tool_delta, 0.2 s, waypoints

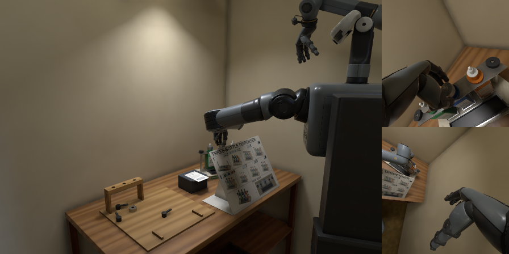R 539 -38 1250, 36 92 -18, -11 23 97, 96, tips 17 -13 122, 29 106 123, 6 107 125, -18 107 121. L 183 469 1551, 0 100 -1, 35 -1 -93, 41, tips 17 -17 124, 26 -75 125, 6 -74 124, -13 -42 60. Base. Camera 653, 0 23 97, 100 1 0

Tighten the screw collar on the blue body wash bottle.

R499501500t500500500i500500500m500500500r500500500 L501499499501500448499t500499500i500499500m500499500r500502505 B500500500
